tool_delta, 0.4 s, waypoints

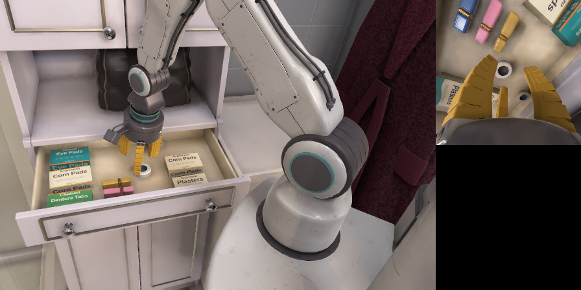R -138 557 638, -15 98 11, -90 -18 39, 57. Camera 1395, 7 61 79, 99 -11 0

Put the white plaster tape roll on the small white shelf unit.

R493491512515504491499
